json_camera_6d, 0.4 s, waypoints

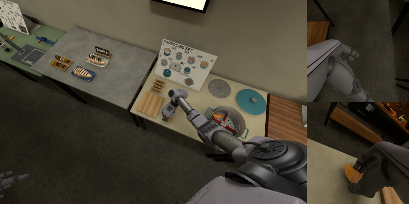R 112 117 950, -6 46 88, -66 65 -38, 32, tips 15 23 124, 23 70 125, 5 70 125, -11 40 65, -27 38 59. L -468 256 420, 40 6 91, 90 -23 -38, 96, tips 15 12 123, 26 -105 124, 5 -106 125, -16 -106 122, -40 -102 103. Base. Head -35 66. Camera 933, 0 -41 -91
{"right": {"position": [0.112, 0.117, 0.950], "rotation": [0.748, 0.606, -0.269, -0.661, 0.647, -0.381], "gripper": 0.032, "thumb": [0.015, 0.023, 0.124], "index": [0.023, 0.070, 0.125], "middle": [0.005, 0.070, 0.125], "ring": [-0.011, 0.040, 0.065], "little": [-0.027, 0.038, 0.059]}, "left": {"position": [-0.468, 0.256, 0.420], "rotation": [-0.190, -0.971, 0.144, 0.896, -0.231, -0.378], "gripper": 0.096, "thumb": [0.015, 0.012, 0.123], "index": [0.026, -0.105, 0.124], "middle": [0.005, -0.106, 0.125], "ring": [-0.016, -0.106, 0.122], "little": [-0.040, -0.102, 0.103]}, "base": [0.000, 0.000, 0.000], "head": [-0.612, 1.152]}

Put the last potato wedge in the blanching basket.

{"right": {"position": [0.117, 0.098, 0.915], "rotation": [0.751, 0.609, -0.255, -0.658, 0.657, -0.368], "gripper": 0.011, "thumb": [0.016, 0.037, 0.122], "index": [0.021, 0.060, 0.124], "middle": [0.005, 0.063, 0.123], "ring": [-0.011, 0.040, 0.061], "little": [-0.027, 0.038, 0.056]}, "left": {"position": [-0.468, 0.256, 0.419], "rotation": [-0.190, -0.971, 0.144, 0.896, -0.232, -0.378], "gripper": 0.096, "thumb": [0.015, 0.012, 0.123], "index": [0.026, -0.105, 0.124], "middle": [0.005, -0.106, 0.125], "ring": [-0.016, -0.106, 0.122], "little": [-0.040, -0.102, 0.103]}, "base": [0.000, 0.000, 0.000], "head": [-0.612, 1.152]}
